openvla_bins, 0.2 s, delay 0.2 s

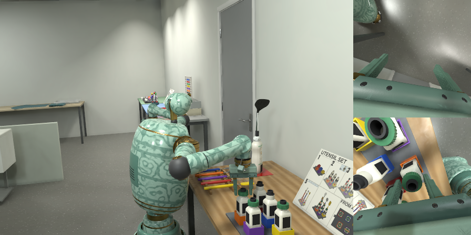R 288 323 1382, 5 98 17, -100 4 6, 53. L -173 146 2466, 4 99 16, -35 -14 93, 110. Base. Camera 1502, -5 -99 -16

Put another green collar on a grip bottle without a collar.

127 123 128 128 128 128 144 128 128 128 128 128 128 255 128 128 128
